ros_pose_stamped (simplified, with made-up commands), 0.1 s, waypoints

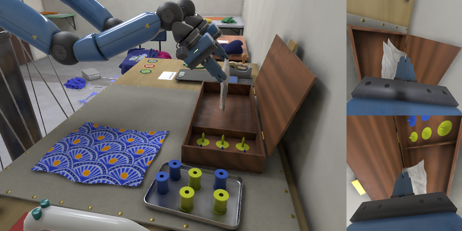R 825 -117 179, 69 0 -72, -72 0 -69, 2. L 827 111 177, 69 0 -72, 72 0 69, 2. Base. Camera 833 -790 411, -19 85 -48, 98 22 -1
right_pose: {position: {x: 0.8250, y: -0.1172, z: 0.1790}, orientation: {x: -0.656, y: 0.657, z: -0.262, w: 0.263}}
right_gripper: {position: 0.0019}
left_pose: {position: {x: 0.8270, y: 0.1109, z: 0.1773}, orientation: {x: 0.655, y: 0.657, z: 0.263, w: 0.263}}
left_gripper: {position: 0.0018}
base: {forward: 0.0000, left: 0.0000, turn_left: 0.000}

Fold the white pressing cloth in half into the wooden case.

right_pose: {position: {x: 0.8867, y: -0.1187, z: 0.1579}, orientation: {x: -0.632, y: 0.631, z: -0.318, w: 0.319}}
right_gripper: {position: 0.0001}
left_pose: {position: {x: 0.8890, y: 0.1113, z: 0.1561}, orientation: {x: 0.632, y: 0.632, z: 0.319, w: 0.316}}
left_gripper: {position: 0.0001}
base: {forward: 0.0002, left: -0.0006, turn_left: 0.000}
